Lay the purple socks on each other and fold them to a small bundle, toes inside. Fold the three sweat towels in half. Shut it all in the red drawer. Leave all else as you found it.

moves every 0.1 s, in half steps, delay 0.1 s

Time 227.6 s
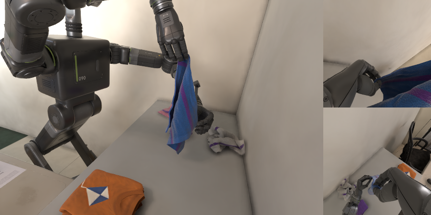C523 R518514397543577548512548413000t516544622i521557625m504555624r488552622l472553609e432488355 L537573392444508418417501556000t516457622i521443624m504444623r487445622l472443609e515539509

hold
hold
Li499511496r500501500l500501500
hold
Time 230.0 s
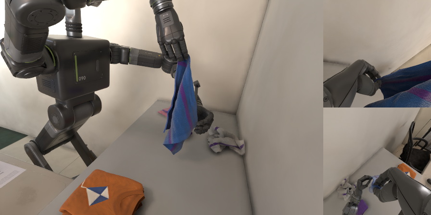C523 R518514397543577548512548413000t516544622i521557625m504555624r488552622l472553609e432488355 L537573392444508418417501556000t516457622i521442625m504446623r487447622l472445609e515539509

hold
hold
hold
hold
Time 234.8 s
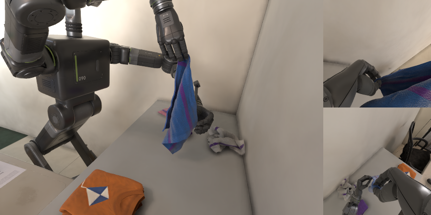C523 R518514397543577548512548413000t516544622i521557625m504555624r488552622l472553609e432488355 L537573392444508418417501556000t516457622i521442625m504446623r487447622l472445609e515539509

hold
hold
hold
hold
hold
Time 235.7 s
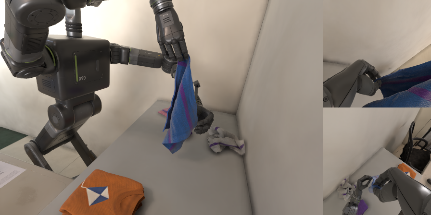C523 R518514397543577548512548413000t516544622i521557625m504555624r488552622l472553609e432488355 L537573392444508418417501556000t516457622i521442625m504446623r487447622l472445609e515539509

R494492489497494496500 L499488508504498497500
R492490487495492495500 L498486511505496495500
R492490487495492495500 L498484511505496495500
R491488485493490495500 L498482512507496493500
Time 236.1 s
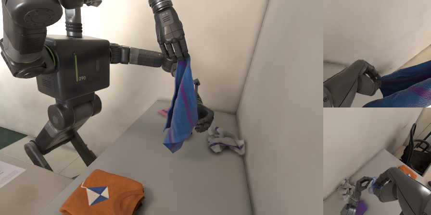C523 R518513395542577548517545412000t516544622i520557625m504555624r488552622l472553609e430488353 L538571393445512417417501555000t516457622i521442625m504446623r487447622l472445609e515537512

R493488481493490495500 L498482514507496493500
R491490481493490495500 L498480514507496493500
R491490481493488495500 L499480516507496493500
R491490481491488493500 L496480515507496493500
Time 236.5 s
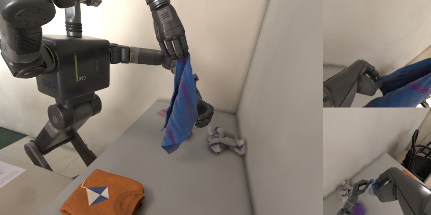C523 R516511392542578547524541412000t516544622i520557625m504555624r488552622l472553609e427488350 L538568396449518416415502553000t516457622i521442625m504446623r487447622l472445609e514533516

R493490481491488493500 L499478516507496493500
R492492479491488493500 L499478516507496491500
R492492479491486493500 L497476517509494490500
R492494479490486491500 L497476519509494490500
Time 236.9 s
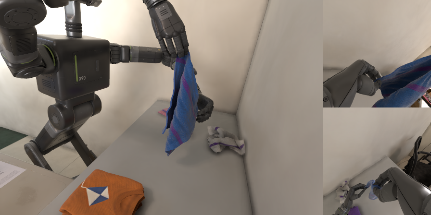C523 R515510388541579546533534412000t516544622i520557625m504555624r488552622l472553609e424489347 L538564399452525416414505550000t516457622i521442625m504446623r487447622l472445609e513530521

R490496479490484491500 L497474519509494490500
R490498477489484494500 L497474517509494490500
R492498477489484494500 L495474517511494490500
R494500477488486492500 L497472519511494490500
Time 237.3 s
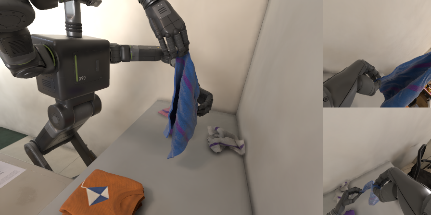C523 R514509383540580544544526414000t516544622i520557625m504555624r488552622l472553609e420491343 L538560403458533415412507547000t516457622i521442625m504446623r487447622l472445609e512526526

R494500477490484491500 L497472519511494490500
R492502477490484491500 L495472517511494490500
R492502477488484492500 L493472517510494488500
R492504477488484492500 L493472517510494488500
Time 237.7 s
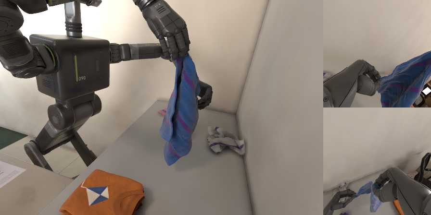C523 R513510378540581543555517418000t516544622i520558625m504555624r488552622l472553609e416494339 L538555406464542417410510543000t516457622i521442625m504446623r487447622l472445609e510521530

R494504479488482492500 L493472517510494488500
R494504479488482492500 L492472515511494490500e491490520
R494506479488484492500 L494474515511492490500e492492515
R496508478488484490500 L492474515511492490500e492488513
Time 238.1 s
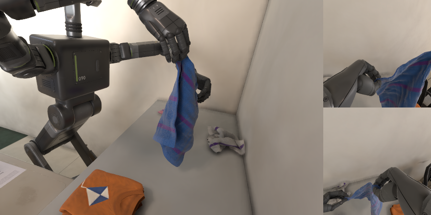C523 R513511374539582541565507424000t517544622i520558625m504555624r488552622l472553609e412498335 L538551410472550418409514540000t516457622i521442625m504446623r487447622l472445609e508519534

R497510480488482490500 L492474515508494488500e492484512
R495514481488482492500 L492476515508494488500e491480510
R495516481488484492500 L492478515510494488500e491482510
R497518482488484492500e479518485 L492476513511492490500e493482507
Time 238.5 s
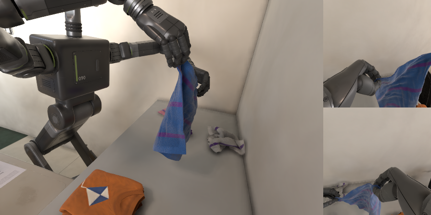C523 R512514370539583539573497432000t517545622i520558625m504555624r488552622l472553609e408502332 L537546413480557421409518537000t516457622i521442625m504446623r487447622l472445609e506515536

R497520484488484492500 L492478512511494490500
R497518484488484492500 L491476510511494490500
R497520484490484491500 L492482512511494490500
R498520486490484491500 L489480510509494490500
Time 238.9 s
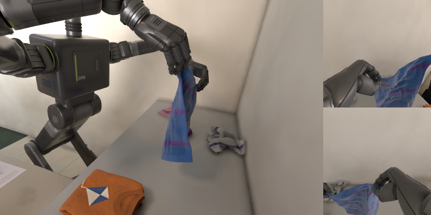C523 R512518366540584537580488441000t517545622i520558625m504555624r488552622l472553609e405506329 L536543415487564424408522534000t516457622i521442625m504446623r487447622l472445609e505512537

R498520488491484493500 L489480508509494490500
R498520490489486494500 L489480506509494490500
R498520490491486493500 L489482506509494490500
R498520490491488493500 L491484506509494490500
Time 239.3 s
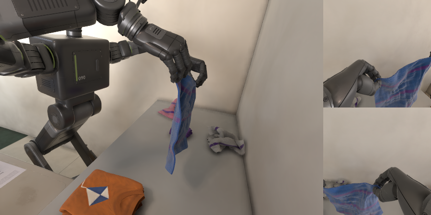C523 R512523364540585535585480451000t517545622i520558625m504555624r488552622l472553609e402510327 L535539417495569428409526531000t516457622i521442625m504446623r487447622l472445609e504509538

R500520490491488493500 L491484506509496490500
R501518492491488493500 L491484506507496493500
R499518492493488493500 L491486506507496493500
R499518494493488495500 L491486506507496493500
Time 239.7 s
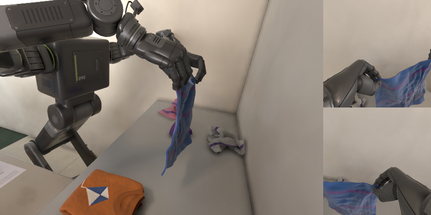C523 R513527361541585533588474460000t517545622i520558625m504555624r488552622l472553609e400514325 L534537418501573432409529530000t516457622i521442625m504446623r487447622l472445609e503506537

R499518494493490495500 L490486504507496493500
R499518496493490495500 L492488503505496495500
R499516496495490495500 L492488503505496495500
R500514498495492495500 L492488503505496495500
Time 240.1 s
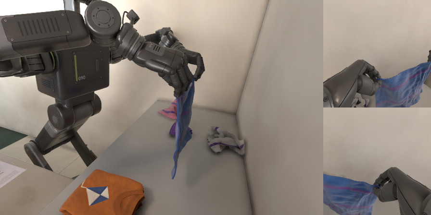C523 R513531360541585532589469468000t517545622i520558625m504555624r488552622l472553609e399517325 L533535419506576435410532529000t516457622i521442625m504446623r487447622l472445609e503504536

R500512498495494497500 L492490503505496495500
R500508498496496499500
L496496503500500498500m500503499
hold
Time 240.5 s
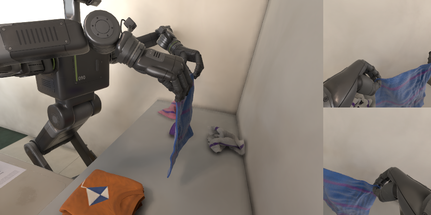C523 R513534359542585531590466472000t517545622i520558625m504555624r488552622l472553609e399518324 L532534419510577437410534528000t516457622i521442625m504446623r487447622l472445609e503503536

Lr500501500
Lt501486494l500501500
hold
hold
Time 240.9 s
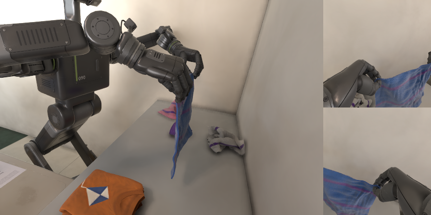C523 R513534359541585531590466472000t517545622i520558625m504555624r488552622l472553609e399518324 L532534419510577437410534528000t516457622i521442625m504446624r487448622l472446609e503503536

R499496504
hold
hold
hold
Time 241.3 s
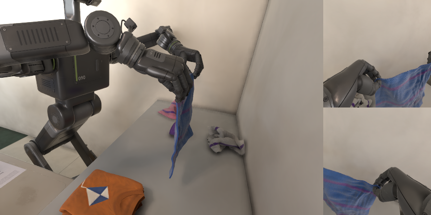C523 R513534360541585531590466472000t517545622i520558625m504555624r488552622l472553609e399518324 L532534419510577437410534528000t516456622i521442625m504446624r487448622l472446609e503503536

hold
hold
hold
hold
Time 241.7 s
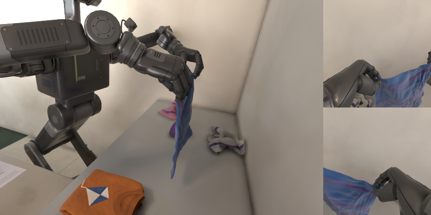C523 R513534360541585531590466472000t517545622i520558625m504555624r488552622l472553609e399518324 L532534419510577437410534528000t516456622i521442625m504446624r487448622l472446609e503503536

hold
hold
hold
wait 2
R498500502 L498500500
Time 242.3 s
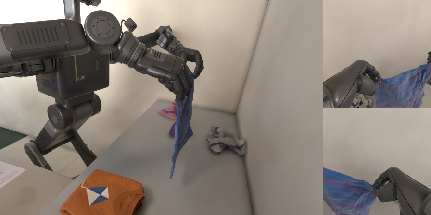C523 R513534360541585531590466472000t517545622i520558625m504555624r488552622l472553609e399518324 L532534419510577437410534528000t516456622i521442625m504446624r487448622l472446609e503503536

R500510502e508532497 L500510498e518554497
R500528502e517574493 L500528498e537622494
R502548500e521600490 L502548502e543662489
R502550500e519602493 L505550503e536662484
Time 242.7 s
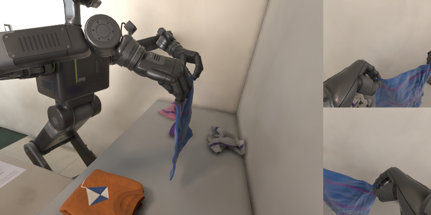C523 R513538360541585531590467472000t517545622i520558625m504555624r488552622l472553609e401529323 L532538419510577437410534528000t516456622i521442625m504446624r487448622l472446609e508522535

R498546500e519596495 L500548502500500500500e531654477
R494530503e519584495 L496530503e525638467
Re518560499 L492510503e518610464
R494498503 L494498503e510566474
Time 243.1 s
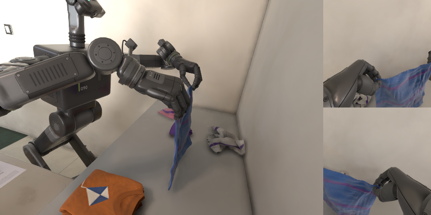C523 R514547360541585531590467472000t517545622i520558625m504555624r488552622l472553609e405546322 L532547419510578438410533528000t516456622i521442625m504446624r487448622l472446609e513549529

Le502526489
hold
hold
hold
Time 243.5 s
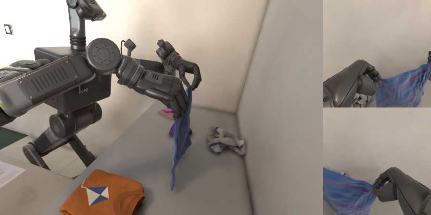C523 R513546360542585531590466472000t517545622i520558625m504555624r488552622l472553609e406547322 L532546419510577437410534528000t516456622i521442625m504446624r487448622l472446609e513552528

hold
hold
hold
hold
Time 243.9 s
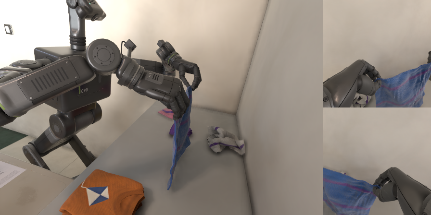C523 R513546360541585531590467472000t517545622i520558625m504555624r488552622l472553609e406547322 L532546419510577437410534528000t516456622i521442625m504446624r487448622l472446609e513553528

hold
hold
hold
hold
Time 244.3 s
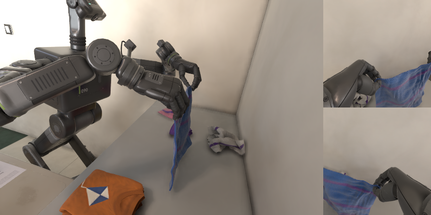C523 R513546360541585531590466472000t517545622i520558625m504555624r488552622l472553609e406547322 L532546419510577437410534528000t516456622i521442625m504446624r487448622l472446609e513552528

hold
hold
hold
hold
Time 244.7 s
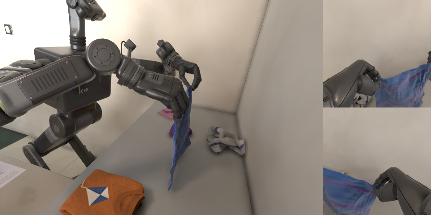C523 R513546360541585531590466472000t517545622i520558625m504555624r488552622l472553609e406547322 L532546419510577437410534528000t516456622i521442625m504446624r487448622l472446609e513552528

hold
hold
hold
hold
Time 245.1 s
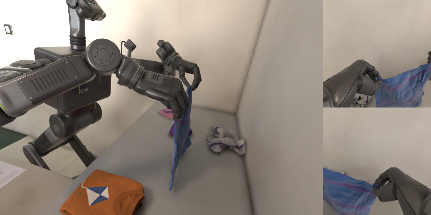C523 R513546360541585531590466472000t517545622i520558625m504555624r488552622l472553609e406547322 L532546419510577437410534528000t516456622i521442625m504446624r487448622l472446609e513552528

hold
hold
R500502500496500501500 L500502500506498497500
R502508498492502501500 L499506496513494496500
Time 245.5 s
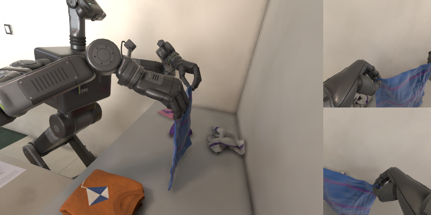C523 R513546360541586531590466473000t517545622i520558625m504555624r488552622l472553609e406547322 L532547419510578438410534528000t516456622i521442625m504446624r487448622l472446609e514552527

R503512495490502502500 L501508494517492493500
R505512495490504502500 L503508493519492493500
R506512497490504502500 L505510495521492492500
R508512497488504502500 L505512493523492494500
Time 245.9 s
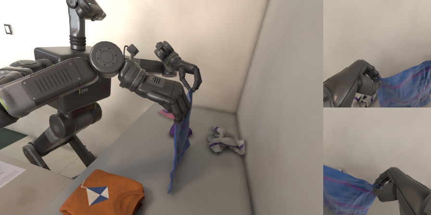C523 R515549358541588524590466473000t517545622i520558625m504555624r488552622l472553609e407547323 L533549418517585449410535527000t516456622i521442625m504446624r487448622l472446609e516549521

R508512497487504504500 L505514491523492494500
R510514496487506504500 L507512491525490492500i499512496
R510514496487506504500 L507512491527490489500
R512516496486506502500 L509514492525490492500
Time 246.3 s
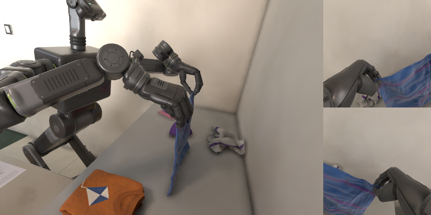C523 R517553357539591515590466473000t517545622i520558625m504555624r488552622l472553609e410546324 L535552417524591466410534528000t516457622i520442625m504446624r487448622l472446609e517546513

R513516496 L511516492515494493500t502485494i500512496m501503499
R515516495 L515516493
R519518495498500498500 L519518495502500498500
R521516494 L521518494500500498500i499513495m500504498r500501500l500501500
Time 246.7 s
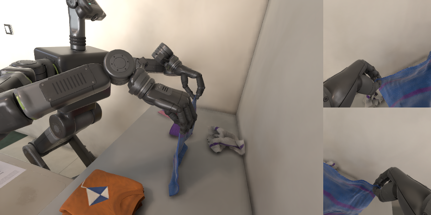C523 R520556355539592510590465473000t517545622i520558625m504555624r488552622l472553609e412547324 L539556415528592473411535528000t516457622i521442625m504446624r487448622l472446609e518546509

R523516494 L523516494t501484493
R525516494499500496500 L525516494497500496500e500506500
R527518493 L527516493
R529518493 L529518493499500496500
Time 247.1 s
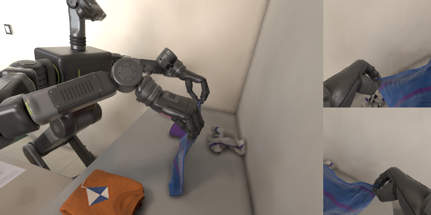C523 R526560354540591510589463473000t517545622i520558625m504555624r488552622l472553609e415550325 L544560414529592472411537528000t516456622i520442625m504446624r487449622l472447609e518548510

R531516493499500496500 L532518495
R531518493 L531518493497500496500
R529518493497500496500 L531518493
R529518493 L529520493
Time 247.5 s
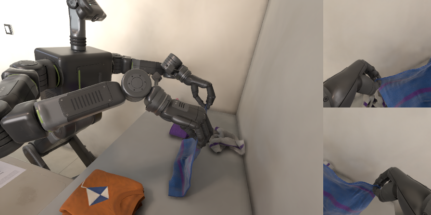C523 R532564352542590509588462473000t517545622i520558625m504555624r488552622l472553609e419552327 L551564412531591472412539527000t516456622i520442625m504446624r487449622l472447609e518551509

R529520493499500496500 L529520493499500496500
R529520491499500496500 L529520493
R529520491 L529522491499500496500
R527520493497500496500 L527518491
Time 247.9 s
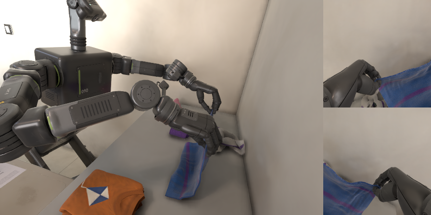C523 R539569350544590509588460474000t517545622i520558625m504555624r488552622l472553609e423554329 L557569410533590472413540527000t516456622i520442625m504446624r487449622l472447609e517553508

R517512495 L517512495
hold
hold
hold
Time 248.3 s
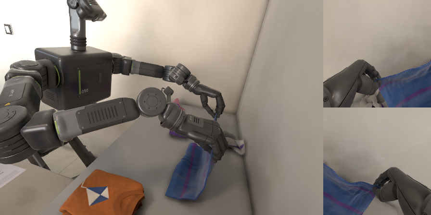C523 R541571349545589508587459474000t517545622i520558625m504555624r488552622l472553609e424555330 L559571409533590472413541527000t516456622i520442625m504446624r487449622l472447609e517554508

hold
hold
hold
R498498502
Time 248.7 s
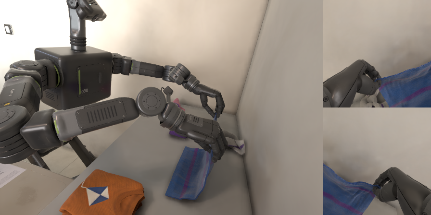C523 R541571349545589508587459474000t517545622i520558625m504555624r488552622l472553609e424555330 L559571409533590472413541527000t516456622i520442625m504446624r487449622l472447609e517554508

R500498502 L500498500500500498500
R510506498 L510506498e500498498
R521516494500500498500 L521516494498500498500
R529522493499500496500 L529520493497500496500
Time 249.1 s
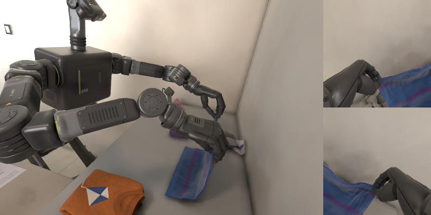C523 R543572348545589508587458474000t517545622i520558625m504555624r488552622l472553609e425556331 L562572409534589471413542527000t516456622i520442625m504446624r487449622l472447609e517554508

R531524493 L531524491
R529522491499500496500 L529520491499500496500
R527520491 L527520491499500496500
R527520491499500496500 L525520494499500496500
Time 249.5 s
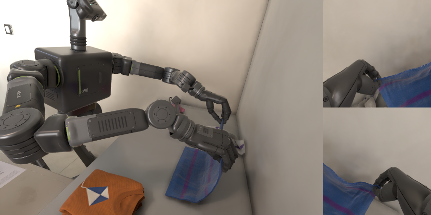C523 R550577346547588508586456474000t517545622i520558625m504555624r488552622l472553609e429558333 L568577407536588471414544527000t516456622i520442625m504446624r487449622l472447609e517557506

R525520494499500496500 L525520494499500496500
R525522494497500496500 L525520494497500496500
R525520494 L525522494
R523520494 L523520494500500498500
